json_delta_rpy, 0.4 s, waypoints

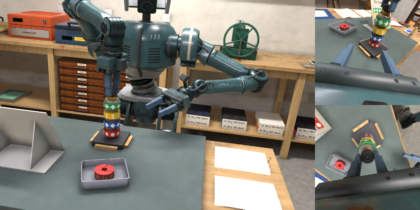R 524 -4 211, 0 0 -100, -95 30 0, 32. L 446 133 130, 69 -67 -25, -70 -72 -1, 70. Base. Camera 1483 294 546, -93 -14 -35, -17 98 6

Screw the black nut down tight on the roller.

{"right": {"position": {"x": -0.3, "y": -0.1, "z": -0.7}, "rotation": {"roll": 0.0, "pitch": 0.0, "yaw": 14.6}, "grip": 0.42}, "left": {"position": {"x": 0.1, "y": -0.2, "z": 0.1}}, "base": {"forward": 0.0, "left": -0.2, "turn_left": 0.0}}
